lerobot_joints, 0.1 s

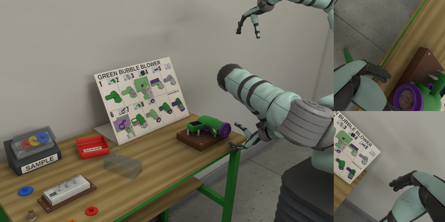R joints 141 52 -91 82 -111 99 -151, 553 -71 430, 0 0 -100, 100 0 0, 81, tips 13 -10 103, 18 89 104, 3 90 105. L joints 110 17 -116 120 87 -121 -2, 455 54 59, 99 11 1, 2 -25 97, 72, tips 12 3 104, 18 -81 106, 4 -82 105. Torso joints 189. Base. Camera -264 932 674, 72 -54 -43, -59 -81 2
{"right_j1.pos": 141.1, "right_j2.pos": 52.4, "right_j3.pos": -90.6, "right_j4.pos": 81.9, "right_j5.pos": -111.3, "right_j6.pos": 98.8, "right_j7.pos": -151.2, "right_grip.pos": 100, "right_thumb_x.pos": 12.7, "right_thumb_y.pos": -10.4, "right_thumb_z.pos": 103.3, "right_index_x.pos": 17.8, "right_index_y.pos": 89.0, "right_index_z.pos": 104.3, "right_middle_x.pos": 3.4, "right_middle_y.pos": 89.6, "right_middle_z.pos": 105.3, "left_j1.pos": 110.1, "left_j2.pos": 17.4, "left_j3.pos": -115.8, "left_j4.pos": 119.6, "left_j5.pos": 86.8, "left_j6.pos": -120.6, "left_j7.pos": -2.3, "left_grip.pos": 89, "left_thumb_x.pos": 12.2, "left_thumb_y.pos": 2.9, "left_thumb_z.pos": 104.4, "left_index_x.pos": 17.6, "left_index_y.pos": -80.7, "left_index_z.pos": 105.5, "left_middle_x.pos": 3.7, "left_middle_y.pos": -81.8, "left_middle_z.pos": 105.2, "t1.pos": 189.3, "forward.pos": 0.0, "left.pos": 0.0, "turn_left.pos": 0.0}

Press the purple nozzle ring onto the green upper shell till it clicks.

{"right_j1.pos": 141.4, "right_j2.pos": 52.3, "right_j3.pos": -90.6, "right_j4.pos": 81.5, "right_j5.pos": -111.3, "right_j6.pos": 99.1, "right_j7.pos": -151.5, "right_grip.pos": 100, "right_thumb_x.pos": 12.6, "right_thumb_y.pos": -10.3, "right_thumb_z.pos": 103.3, "right_index_x.pos": 17.8, "right_index_y.pos": 89.0, "right_index_z.pos": 104.3, "right_middle_x.pos": 3.4, "right_middle_y.pos": 89.6, "right_middle_z.pos": 105.3, "left_j1.pos": 111.9, "left_j2.pos": 14.0, "left_j3.pos": -116.1, "left_j4.pos": 122.4, "left_j5.pos": 92.3, "left_j6.pos": -124.0, "left_j7.pos": 4.9, "left_grip.pos": 88, "left_thumb_x.pos": 12.2, "left_thumb_y.pos": 3.0, "left_thumb_z.pos": 104.4, "left_index_x.pos": 17.3, "left_index_y.pos": -81.6, "left_index_z.pos": 105.5, "left_middle_x.pos": 2.9, "left_middle_y.pos": -80.8, "left_middle_z.pos": 105.2, "t1.pos": 187.4, "forward.pos": 0.0, "left.pos": 0.0, "turn_left.pos": 0.0}
